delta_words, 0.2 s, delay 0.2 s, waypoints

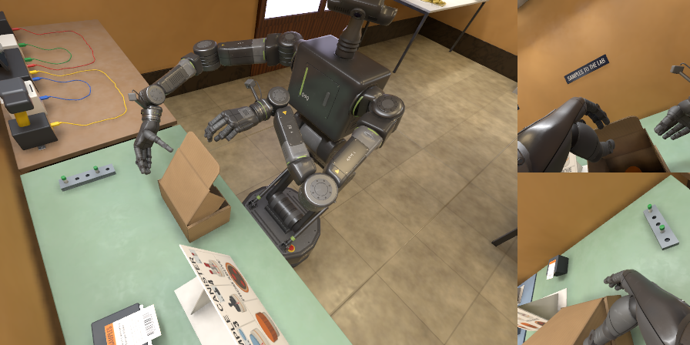R -245 684 600, 63 32 -71, -71 59 -37, 96, tips 15 -12 123, 21 105 124, 4 106 126, -13 107 122, -28 104 102. L -58 548 593, -61 75 -26, 51 62 59, 27, tips 15 -26 125, 23 -68 125, 6 -68 125, -10 -40 66, -21 -39 60. Base. Camera 1648, 11 76 65, 99 -14 0

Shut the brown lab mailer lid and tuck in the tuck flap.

R right 6 down 5 near 54 tipnear 1 ccw 9 tipright 13t500501500i500500500m500499500r500500500l500500500 L left 39 up 18 away 19 tipnear 6 cw 5 tipright 6 open 1t500500500i500499500m500501500r500501501l500500500 B500500500
